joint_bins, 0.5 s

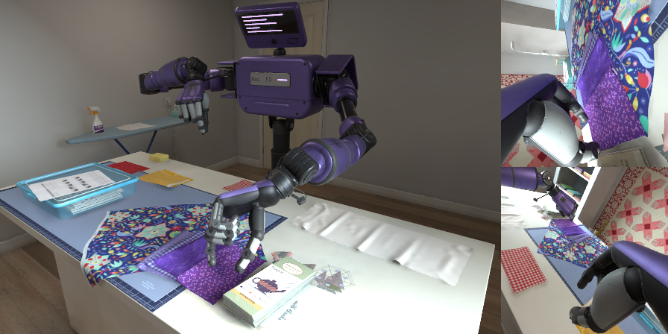R joints 89 44 -73 134 65 -76 66, 580 -82 245, 0 18 -98, 88 46 8, 25, tips 26 46 218, 37 118 220, 2 76 129, -18 70 116, -38 68 104. L joints 63 35 -40 49 -98 47 84, 1123 547 51, 67 21 -71, -32 95 -3, 32, tips 26 -41 218, 26 -123 220, 11 -76 130, -17 -71 116, -37 -68 104. Torso joints 505. Camera 1711 1101 591, -74 -59 -32, -62 79 -2

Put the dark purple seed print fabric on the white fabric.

128 128 128 128 128 128 128 37 128 128 128 128 128 128 128 128 128 128 128 128 128 128 128 126 125 133 120 139 132 103 49 128 128 128 128 128 128 128 128 128 128 128 128 128 128 128 128
